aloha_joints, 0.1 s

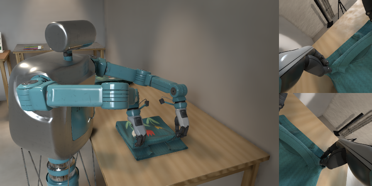R joints 108 2 -111 103 -98 91 -24, 424 -9 56, -11 16 -98, 56 -81 -19, 0, tips 17 39 124, 21 53 126, 3 47 123. L joints 83 27 -74 72 78 -67 -13, 602 118 55, -12 16 -98, -57 80 19, 0, tips 17 -36 125, 21 -51 126, 7 -50 124. Torso joints 245. Base. Camera 614 -889 649, -20 91 -36, 97 22 3
[1.444, 0.463, -1.297, 1.259, 1.367, -1.170, -0.221, 0.00, 0.017, -0.036, 0.125, 0.021, -0.051, 0.126, 0.007, -0.050, 0.124, 1.877, 0.034, -1.943, 1.791, -1.717, 1.597, -0.418, 0.00, 0.017, 0.039, 0.124, 0.021, 0.053, 0.126, 0.003, 0.047, 0.123, 0.245, 0.000, 0.000, 0.000]

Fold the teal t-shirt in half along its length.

[1.441, 0.415, -1.310, 1.189, 1.358, -1.173, -0.241, 0.00, 0.020, -0.075, 0.105, 0.018, -0.026, 0.112, 0.005, -0.041, 0.118, 1.854, 0.063, -1.959, 1.791, -1.743, 1.560, -0.435, 0.00, 0.021, 0.076, 0.104, 0.019, 0.028, 0.112, 0.005, 0.040, 0.119, 0.245, 0.000, 0.000, 0.000]
